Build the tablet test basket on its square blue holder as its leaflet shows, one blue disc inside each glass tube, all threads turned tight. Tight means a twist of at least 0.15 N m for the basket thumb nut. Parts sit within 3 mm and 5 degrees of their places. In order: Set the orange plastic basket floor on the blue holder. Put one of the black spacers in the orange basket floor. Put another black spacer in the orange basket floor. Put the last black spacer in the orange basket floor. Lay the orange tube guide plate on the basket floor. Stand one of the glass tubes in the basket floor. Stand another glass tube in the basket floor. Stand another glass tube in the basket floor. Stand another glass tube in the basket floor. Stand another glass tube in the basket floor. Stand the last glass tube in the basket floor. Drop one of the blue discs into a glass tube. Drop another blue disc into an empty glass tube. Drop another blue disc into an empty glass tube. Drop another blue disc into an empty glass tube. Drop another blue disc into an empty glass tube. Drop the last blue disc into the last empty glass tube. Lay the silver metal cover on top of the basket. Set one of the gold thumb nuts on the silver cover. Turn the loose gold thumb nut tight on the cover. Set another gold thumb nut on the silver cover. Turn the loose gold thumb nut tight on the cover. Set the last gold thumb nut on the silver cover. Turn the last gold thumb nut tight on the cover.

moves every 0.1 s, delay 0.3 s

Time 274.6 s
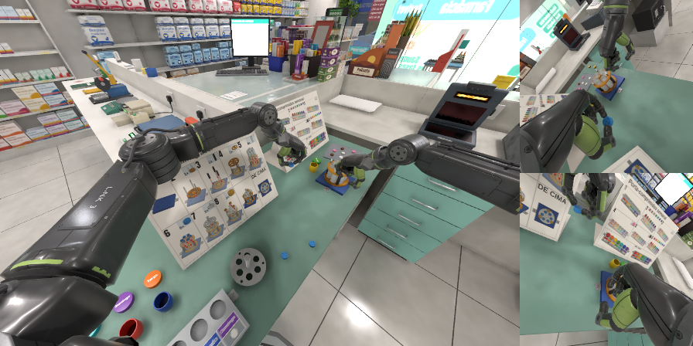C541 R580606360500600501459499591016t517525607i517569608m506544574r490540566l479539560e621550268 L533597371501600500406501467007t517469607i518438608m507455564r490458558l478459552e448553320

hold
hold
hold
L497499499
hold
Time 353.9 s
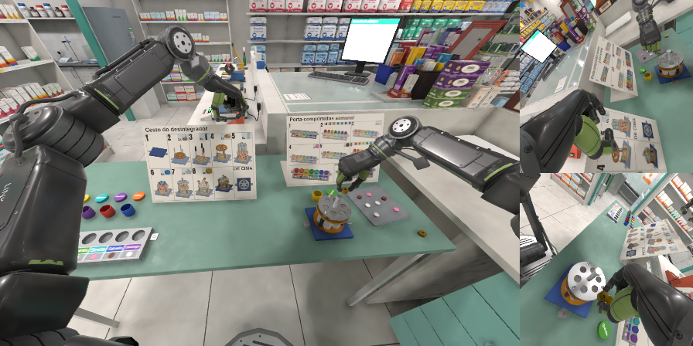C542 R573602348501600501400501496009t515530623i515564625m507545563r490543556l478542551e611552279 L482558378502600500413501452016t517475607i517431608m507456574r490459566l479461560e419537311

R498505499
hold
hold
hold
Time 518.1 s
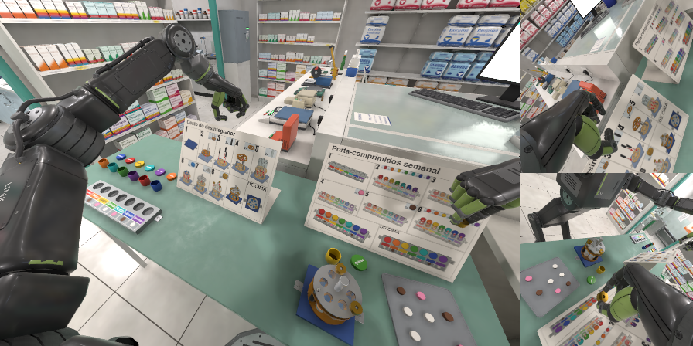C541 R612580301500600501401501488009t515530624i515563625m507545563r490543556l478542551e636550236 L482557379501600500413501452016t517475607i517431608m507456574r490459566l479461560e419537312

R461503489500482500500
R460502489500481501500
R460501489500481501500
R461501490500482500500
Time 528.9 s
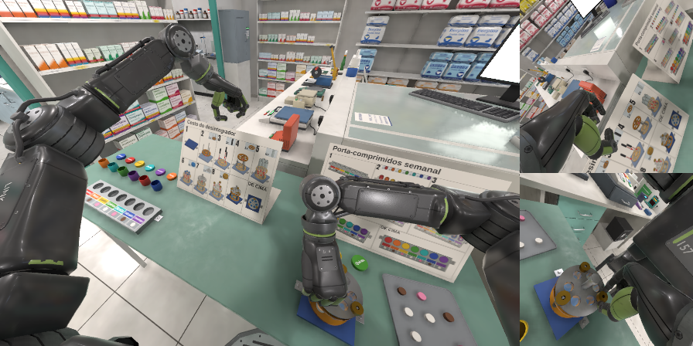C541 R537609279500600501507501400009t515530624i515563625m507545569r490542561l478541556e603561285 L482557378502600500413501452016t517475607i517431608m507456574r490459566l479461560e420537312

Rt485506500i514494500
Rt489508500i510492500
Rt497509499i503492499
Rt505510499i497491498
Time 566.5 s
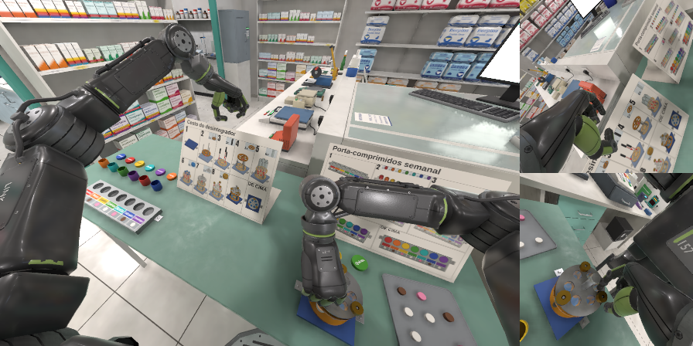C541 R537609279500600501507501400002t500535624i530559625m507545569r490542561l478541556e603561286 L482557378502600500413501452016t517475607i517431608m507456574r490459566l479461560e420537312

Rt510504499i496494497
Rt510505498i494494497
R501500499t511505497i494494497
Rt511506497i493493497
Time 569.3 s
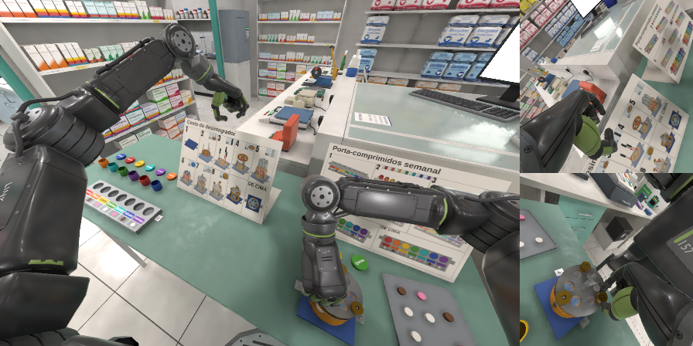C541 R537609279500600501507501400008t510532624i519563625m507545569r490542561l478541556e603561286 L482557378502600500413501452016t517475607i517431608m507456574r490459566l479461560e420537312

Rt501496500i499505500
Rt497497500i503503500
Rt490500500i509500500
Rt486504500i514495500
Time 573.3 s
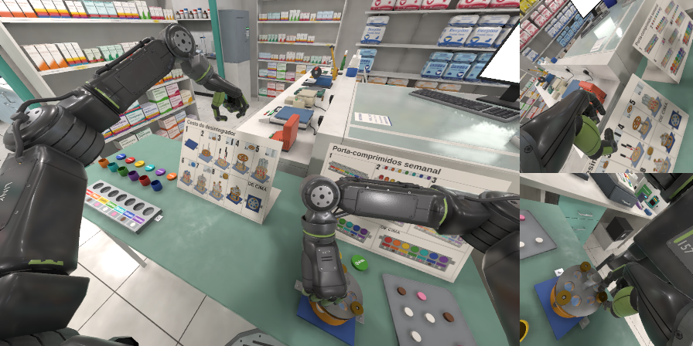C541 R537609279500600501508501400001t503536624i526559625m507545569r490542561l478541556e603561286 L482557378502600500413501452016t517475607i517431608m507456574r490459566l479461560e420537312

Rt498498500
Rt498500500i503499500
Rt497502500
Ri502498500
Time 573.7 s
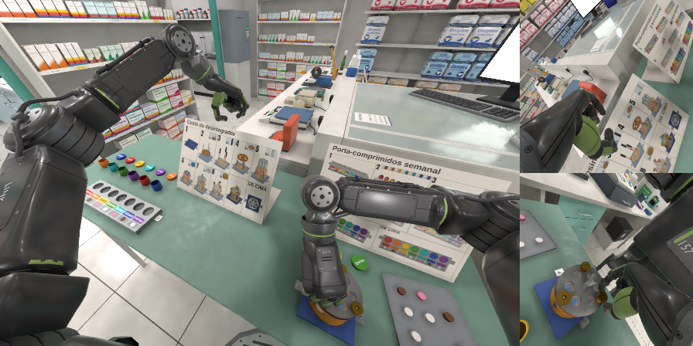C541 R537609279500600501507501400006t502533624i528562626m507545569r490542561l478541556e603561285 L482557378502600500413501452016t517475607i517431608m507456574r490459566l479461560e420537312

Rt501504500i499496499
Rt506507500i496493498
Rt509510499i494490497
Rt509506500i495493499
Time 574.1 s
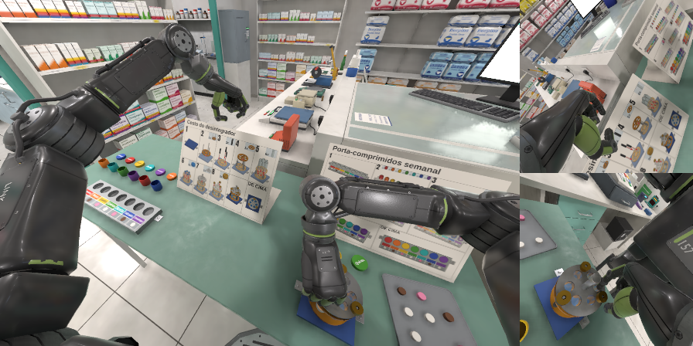C541 R537609279500600501507501400005t499533624i531561626m507545569r490542561l478541556e603561285 L482557378502600500413501452016t517475607i517431608m507456574r490459566l479461560e420537312

hold
hold
hold
Ri497494497
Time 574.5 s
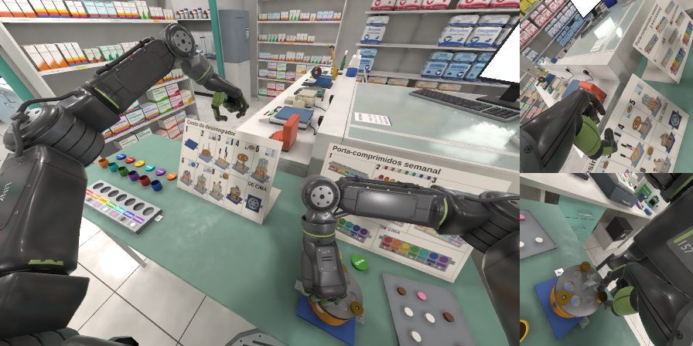C541 R537609279500600501507501400000t502537624i528558625m507545569r490542561l478541556e603561285 L482557378502600500413501452016t517475607i517431608m507456574r490459566l479461560e420537312

Rt508505499
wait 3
Rt506508499i497492498
Rt502504500i499497499
Rt498498500i503502500
Rt497496500i504504500
Rt500494500i500505500
Rt506493500i495507500
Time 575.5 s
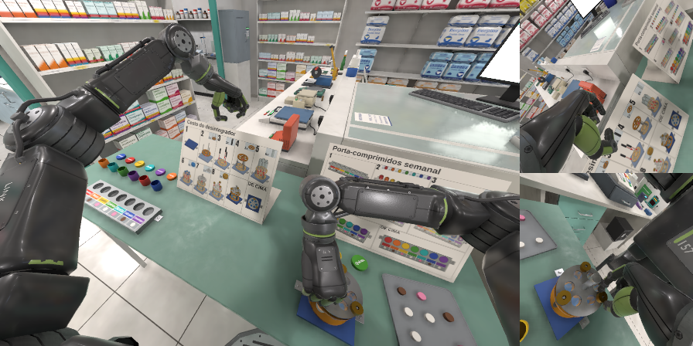C541 R537609279500600501507501400001t502536624i527558625m507545569r490542561l478541556e603561286 L482557378502600500413501452016t517475607i517431608m507456574r490459566l479461560e420537312

Rt511493500i489506500
Rt512495500i488505500
Rt499501500i501499500
Rt503499500i497500500m500499504r500500502l500499501
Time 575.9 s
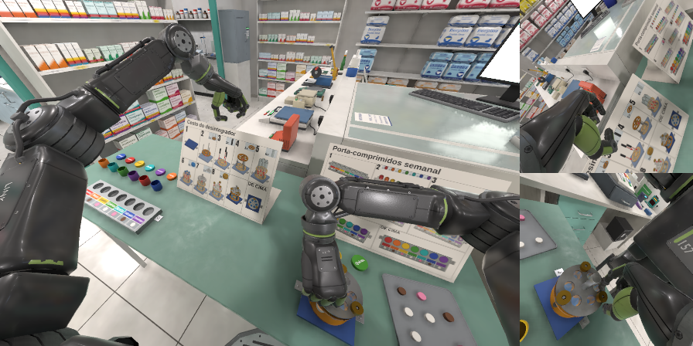C541 R537609279500600501507501400011t505530624i526565625m507545569r490542561l478541556e603561285 L482557378502600500413501452016t517475607i517431608m507456574r490459566l479461560e420537312

Rt504499500i497500500m499498506l500500502
Rt506495500i495503500m499499504l500500502
R500496498t502495500i497504500m500500502r500500502
R500493498l500499501
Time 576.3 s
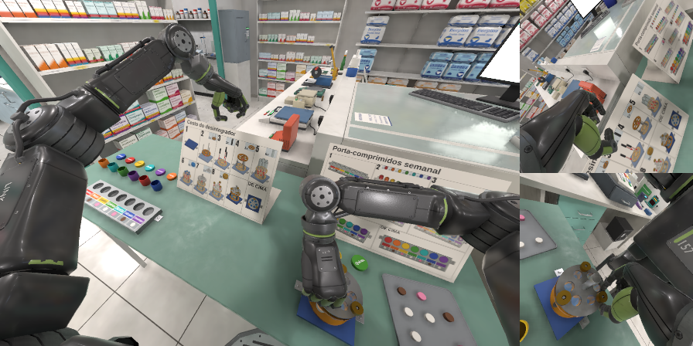C541 R537609279500600501507501400014t511527624i519567626m507544571r490542562l478540557e603561285 L482557378502600500413501452016t517475607i517431608m507456574r490459566l479461560e420537312

R501493499r500499501
Rr500499501e501494500
Rl501499501
Rr500499501
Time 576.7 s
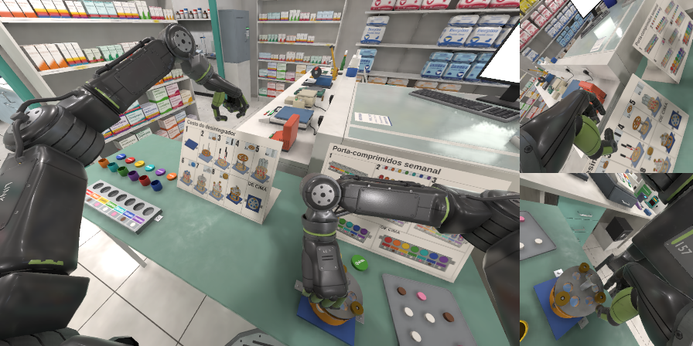C541 R537608278500600501507501400020t515522624i515571626m506544574r490542565l478540559e603561286 L482557378502600500413501452016t517475607i517431608m507456574r490459566l479461560e420537312

hold
Rt500498501i500504501
Rt500489502i499514502
Rt500477501i500523500
Rt500471498i500528497
Rt501477497i501521496
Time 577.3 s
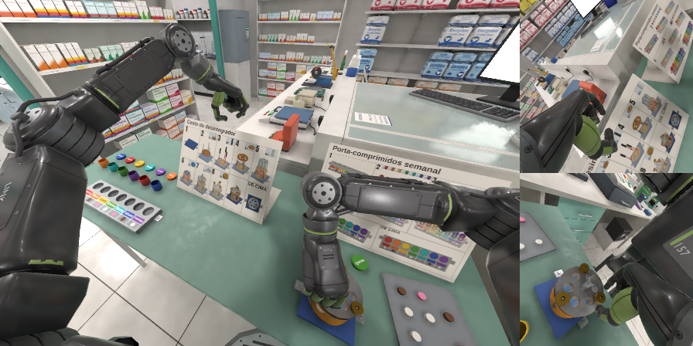C541 R537607279500600501507501400022t515521624i515572626m507544574r490540566l479539560e603559286 L482557378502600500413501452016t517475607i517431608m507456574r490459566l479461560e420537312

hold
hold
hold
hold
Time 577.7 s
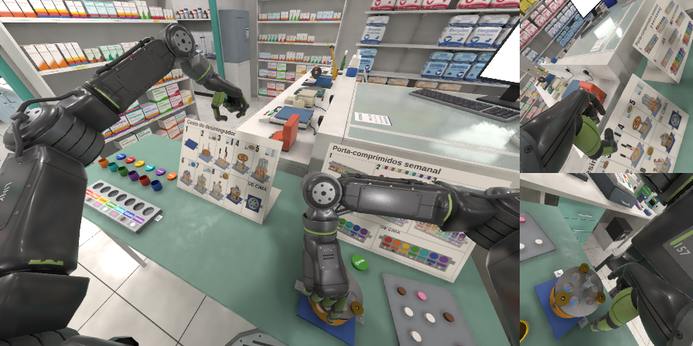C541 R537607279500600501507501400065t515493624i515602625m507544574r490540566l479539560e603559286 L482557378502600500413501452016t517475607i517431608m507456574r490459566l479461560e420537312

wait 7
R500499499500497500500t500514501i500484501
R500500499500495500500t500516499i500481497
R500501499500494500500t500515497i500484495
R500501498500493500500t500511491i501486484
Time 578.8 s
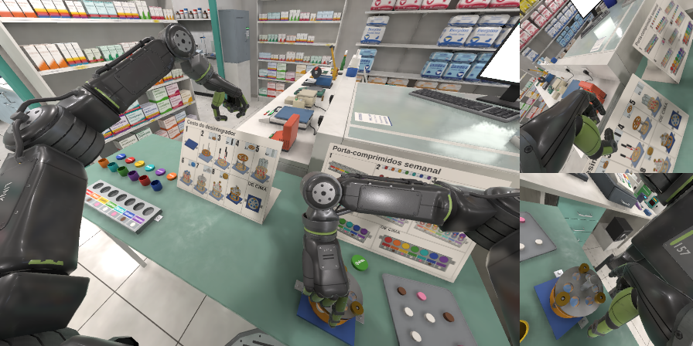C541 R537607279500600501508501400071t515489623i515605623m507544574r490540566l479539560e603559286 L482557378502600500413501452016t517475607i517431608m507456574r490459566l479461560e420537312

R500502498500493500500t500512484i501489486
R500503498500493500500t500510486i501490490
R500505499500493500500t501511491i501491497e496500503
R500506499500494500500t501510497i501495500e496496503
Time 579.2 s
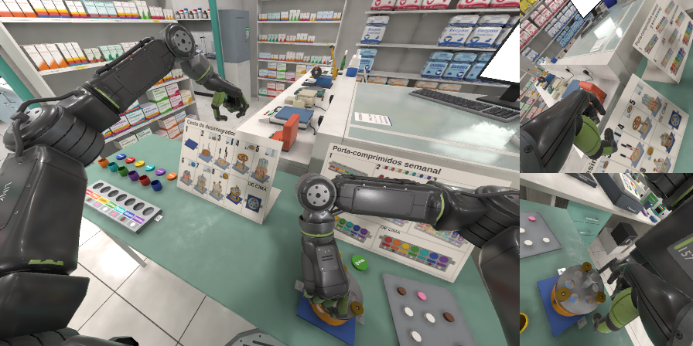C541 R537608278500600501518501402038t516509618i516580613m507544574r490540566l479539560e601560287 L482557378502600500413501452016t517475607i517431608m507456574r490459566l479461560e420537312

R500506498500494500500t501505499i501496500e496495503
R500506498500493500500i500498500e496497503
R501507498500493500500e494500503
R501506499500494500500t500501500e494499503
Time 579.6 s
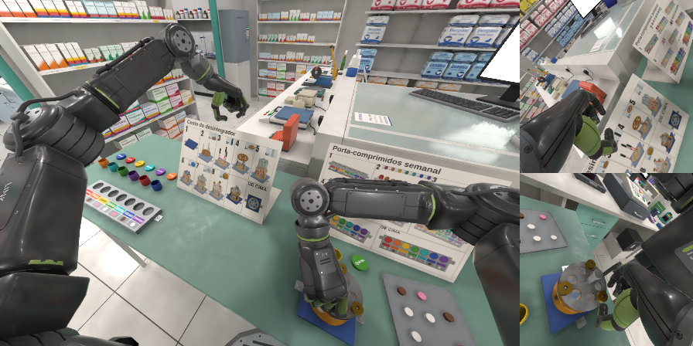C541 R537610278500600501527501404020t517523606i517570608m507544574r490540566l479539560e599559288 L482557378502600500413501452016t517475607i517431608m507456574r490459566l479461560e420537312

R500505499500494500500t499500500i500498500e495498503
R500502498500494500500t500503499i501496499m500500498r500500498l500501498e494497503
R500501498500496500500t500501500i500499500m499500500r500499500l500501500
Ri500502500m500500501r500500501l500500501
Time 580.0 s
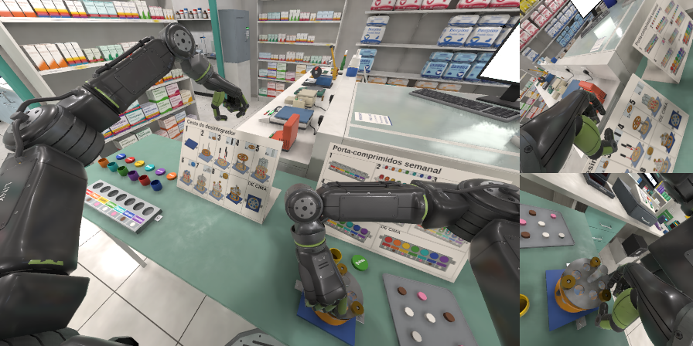C541 R537613278500600500536500407018t517523606i517568607m507544574r490540566l479539560e597558290 L482557378502600500413501452016t517475607i517431608m507456574r490459566l479461560e420536312

R501499499t500500501
Rt500504500i500496500
R501499499i500496500
Rt500505500i500496500
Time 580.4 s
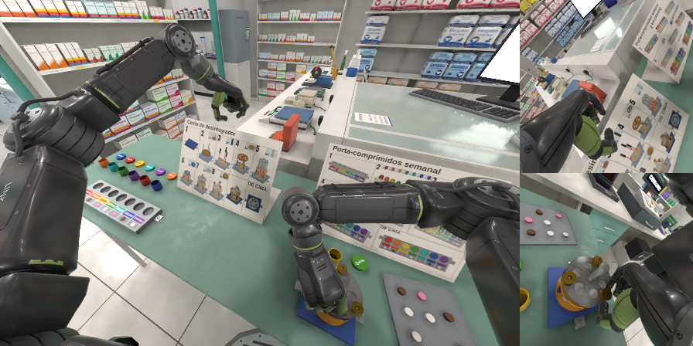C541 R537614278500600500541500409016t517525606i517568607m506544574r490540566l479539560e595558290 L482557378502600500413501452016t517475607i517431608m507456574r490459566l479461560e420537312

Ri500496500
Rt500499500i500499500l500500499
Rt500501499i500498499m500500498r500500498l500500498
Rt501503498i501496498m500500497r500500497l501500497
Rt501505498i501495498m500500497
Rt501506498i501494498m500500497r500500497l501501497
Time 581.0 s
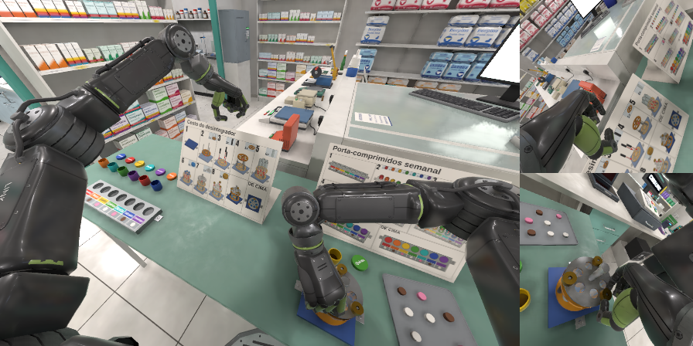C541 R537614278500600500541500409011t517528607i518564608m507544575r490540566l478539560e595558290 L482557378502600500413501452016t517475607i517431608m507456574r490459566l479461560e420537312

Ri501494498m500500497r500500497
Rm500500497r500500497l500500498
Rm500500497r500500497l500500498
Rm500500497l500500498
Rt500507497i501491496m500500497r500501497l500501498
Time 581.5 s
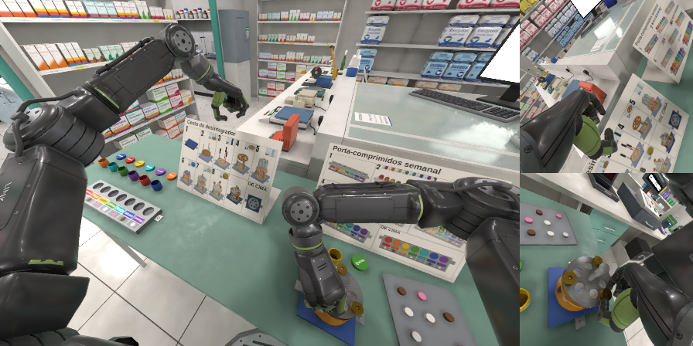C541 R537614278500600500541500409009t518530606i518563607m507544570r490540562l479540556e595558290 L482557378502600500413501452016t517475607i517431608m507456574r490459566l479461560e420537312

Rt501513494i503486493m500500497
Rt502519490i504481489l500501499
Rm500501498r499501499l500501499
Rt502520490i503480489r499501499l500501499
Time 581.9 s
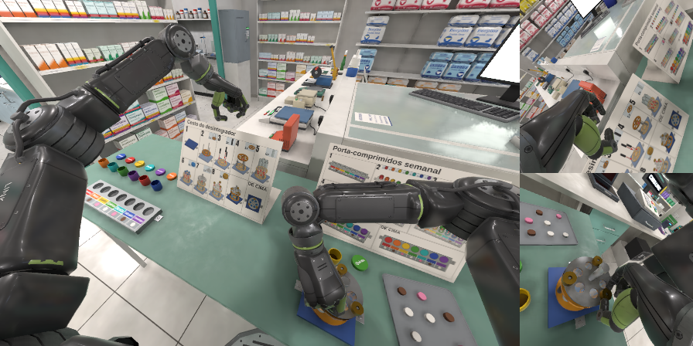C541 R537614278500600500541500409008t518530606i518563608m507544566r490540559l479540553e595558290 L482557378502600500413501452016t517475607i517431608m507456574r490459566l479461560e420537312

R501500499500505500500l500501499
R500500499500510500500i504480488m500500499r500501499
R500500499500513500500
R501500499500513500500
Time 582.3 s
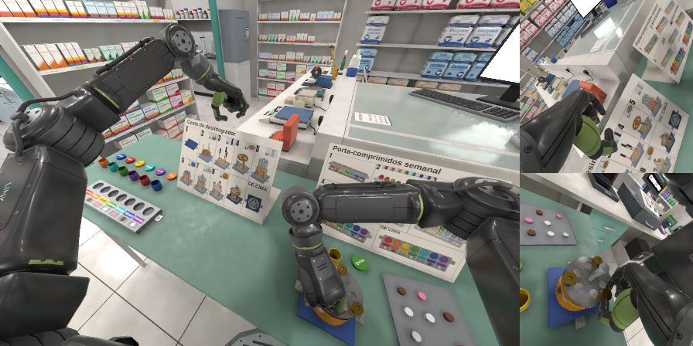C541 R537614278500600500541500409009t517530606i518563608m507545564r490542557l478541552e595558290 L482557378502600500413501452016t517475607i517431608m507456574r490459566l479461560e420537312

R501500499500513500500e511499494
R501500499501513500500
R501500499501510500500
R501500499500506501500
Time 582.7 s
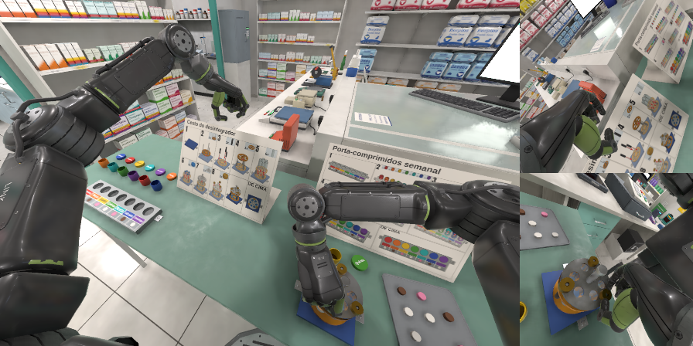C541 R537614278500600500525500403009t516530607i519562608m507545563r490542556l478542551e598558289 L482557378502600500413501452016t517475607i517431608m507456574r490459566l479461560e420537312

R500500499500504501500
R500500499500504500500
R501500499500505500500
R501500499500505500500
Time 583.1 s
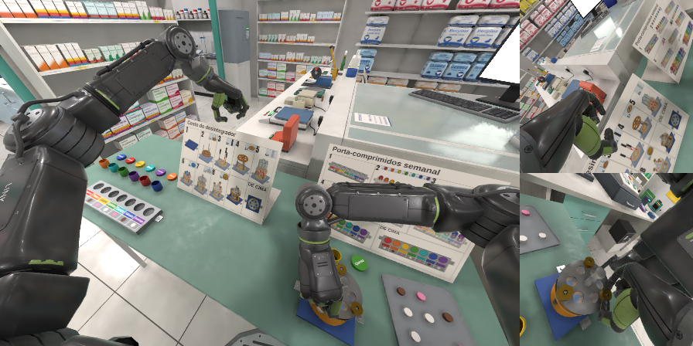C541 R537614278500600500511500401009t516530607i519562608m507545563r490542556l478542551e601559287 L482558378502600500413501452016t517475607i517431608m507456574r490459566l479461560e420537312

R500500499501508500500
R500500499501511500500
R501500499500509500500
R501500499500506500500
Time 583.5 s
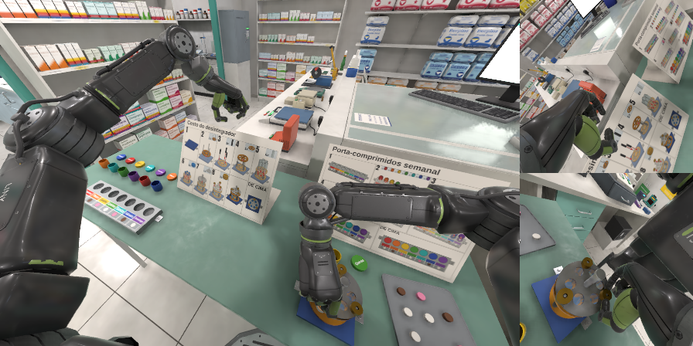C541 R537614278500600500505500400009t515530607i519563608m507545563r490542556l478542551e603559286 L482558378502600500413501452016t517475607i517431608m507456574r490459566l479461560e420537312

R500500499500505500500t506520489r500501499
R500500499500505501500
R501500499500505501500e504498497
R501500498501504500500
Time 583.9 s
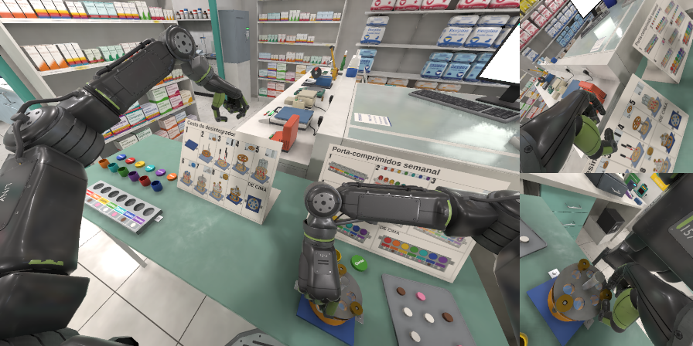C541 R537614279500600500492500400008t515530607i519563608m507545563r490542556l478542551e605559284 L482558378502600500413501452016t517475607i517431608m507456574r490459566l479461560e419537312

R501500498501504500500
R501500499500504500500
R501500499500505500500
R501500499500505500500
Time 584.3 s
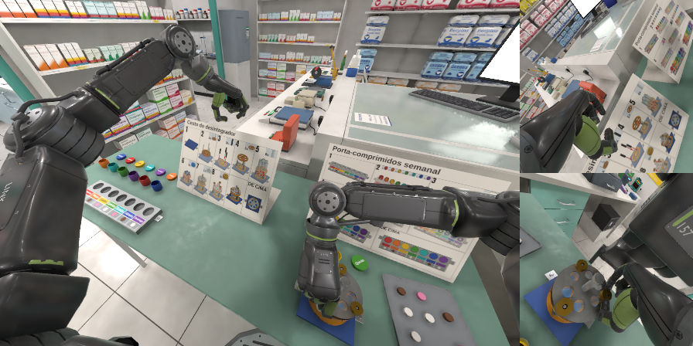C541 R537614279500600500486500401009t516530607i519562608m507545563r490543556l478542551e607558283 L482557378502600500413501452016t517475607i517431608m507456574r490459566l479461560e420537312

R501500499500505500500
R501500499500505500500
R501500499501508500500
R501500499501511500500
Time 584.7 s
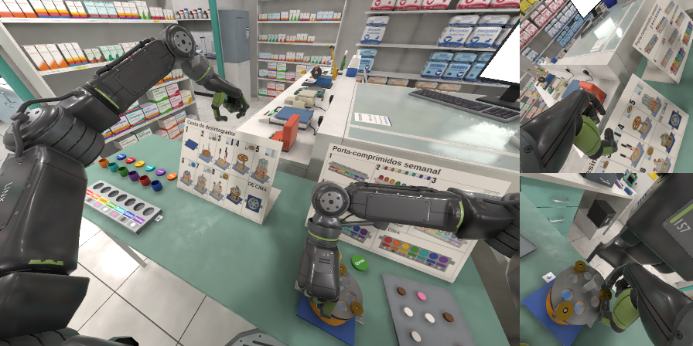C541 R537614279500600500480500402009t516530607i519562608m507545563r490543556l478542551e608559282 L482557378502600500413501452016t517475607i517431608m507456574r490459566l479461560e420537312

R501500499500509500500
R501500499500506500500
R501500499500505500500
R501500498500505500500
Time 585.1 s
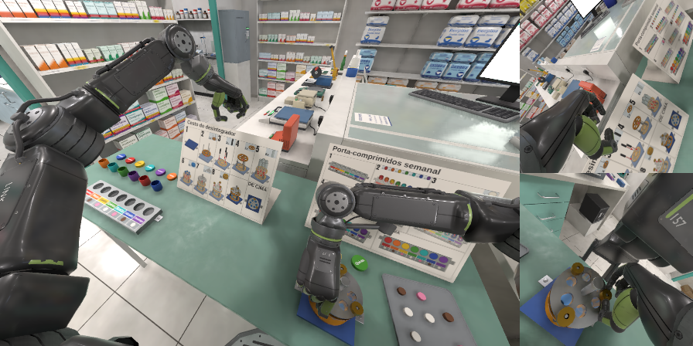C541 R537614279500600500469500405009t515530607i519562608m507545563r490543556l478542551e610559280 L482557378502600500413501452016t517475607i517431608m507456574r490459566l479461560e420537312

R501500498501505500500t507520489
R501500499501505500500
R501499499500499500500
hold
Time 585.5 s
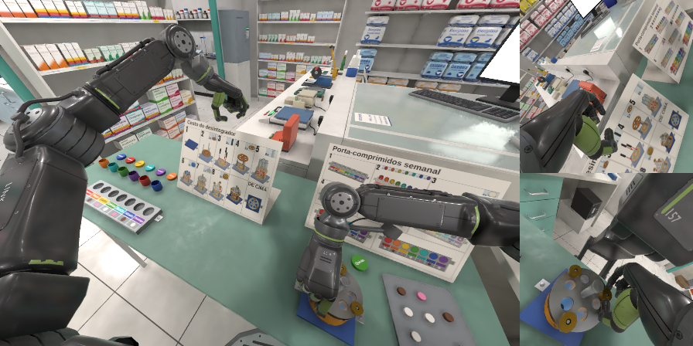C541 R537614279500600500462500408008t515530607i519562608m507545563r490543556l478542551e612559278 L482557378502600500413501452016t517475607i517431608m507456574r490459566l479461560e420537312

hold
hold
hold
R501500498501505500500
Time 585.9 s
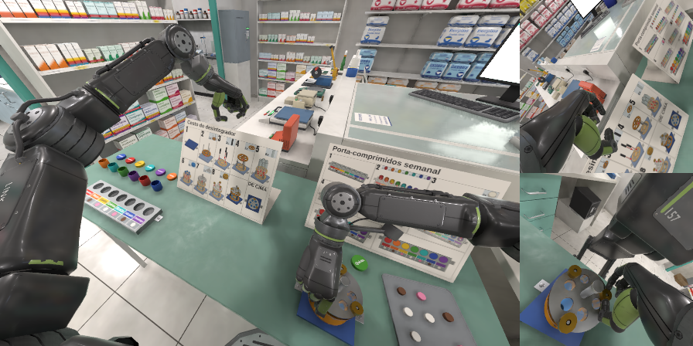C541 R537614279500600500461500408009t516530607i519562608m507545563r490543556l478542551e612559278 L482557378502600500413501452016t517475607i517431608m507456574r490459566l479461560e420537312

R502500498501511500500
R502500498500513501500t508521489
R502500498500512501500
R501500498500508500500
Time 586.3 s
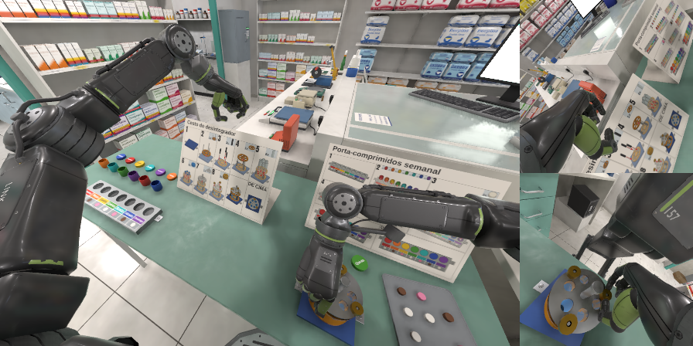C541 R537614279500600500457501410009t515530607i519562608m507545563r490543556l478542551e613559278 L482557378502600500413501452016t517475607i517431608m507456574r490459566l479461560e420537312

hold
hold
R501499499500500500500
hold
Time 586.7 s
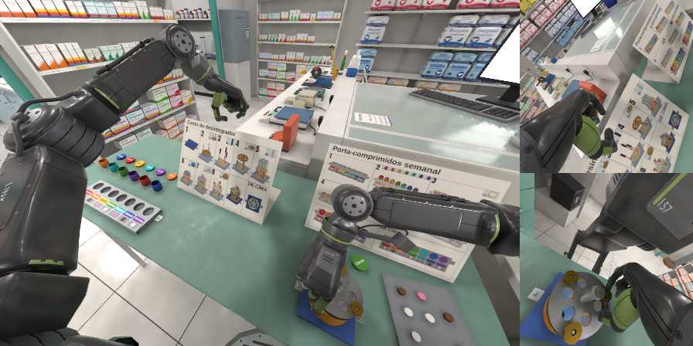C541 R537614279500600500445500416009t515530607i519562608m507545563r490543556l478542551e616560274 L482557378502600500413501452016t517475607i517431608m507456574r490459566l479461560e420537312

hold
hold
R501499499500500500500
hold
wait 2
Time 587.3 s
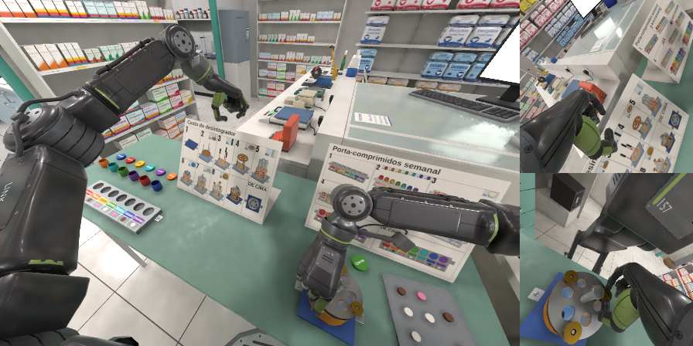C541 R537614279500600500446500416009t515530607i519562608m507545563r490543556l478542551e616560275 L482557378502600500413501452016t517475607i517431608m507456574r490459566l479461560e420537312

hold
Rt505511495i501489495
Rt501500500i500499500
Rt500498500i500502500
Rt499495501i500504500
Rt499493500i499507499m500499503r500499502l500499501
Rt501494500i499506499m500499507r500496503l501497503
Rt502498499i499503499m500498507r500499505l500499503
